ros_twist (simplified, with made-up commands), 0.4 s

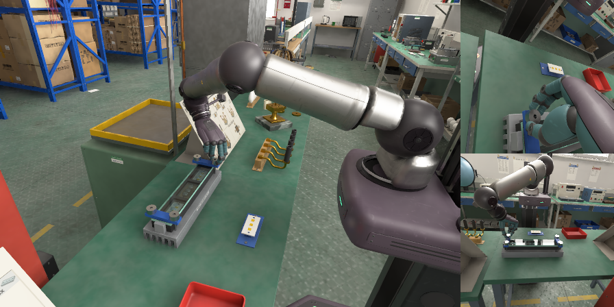R 522 -147 914, 1 0 -100, -84 54 -1, 17, tips 15 30 124, 24 62 125, 6 62 126, -10 42 57, -22 41 51. Base. Camera 258 587 1376, 24 -84 -49, -95 -30 4

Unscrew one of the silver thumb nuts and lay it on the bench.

twist: {linear: {x: 0.000, y: 0.002, z: -0.002}, angular: {x: 0.00, y: -0.01, z: 2.04}}
gripper: {position: 0.002}
thumb: {thumb_x: -0.001, thumb_y: -0.002, thumb_z: 0.001}
index: {index_x: 0.000, index_y: 0.002, index_z: 0.001}
middle: {middle_x: -0.001, middle_y: 0.004, middle_z: 0.001}
ring: {ring_x: -0.001, ring_y: 0.003, ring_z: -0.002}
little: {little_x: 0.000, little_y: 0.000, little_z: 0.000}
cmd_vel: {linear: {x: 0.000, y: 0.000}, angular: {z: 0.000}}
